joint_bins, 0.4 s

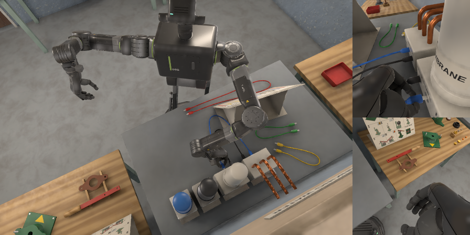R joints 130 97 -92 118 102 -105 57, 276 -410 1203, -22 42 -88, 84 -38 -39, 28, tips 15 25 124, 21 69 125, 4 68 125, -12 69 122, -28 71 110. L joints 85 25 -119 89 73 -100 -150, 454 263 887, 40 29 -87, 64 -76 5, 3, tips 15 -34 124, 16 -59 126, 7 -45 62, -10 -44 56, -22 -42 50. Torso joints 369. Base. Camera 740 132 2089, -40 -13 -91, -17 98 -6

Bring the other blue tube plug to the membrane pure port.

128 128 128 128 128 128 128 75 128 128 128 128 128 128 128 128 128 128 128 128 128 128 128 128 128 128 122 127 130 122 0 129 121 122 130 133 122 128 128 128 128 128 128 128 128 128 128 128 128 128
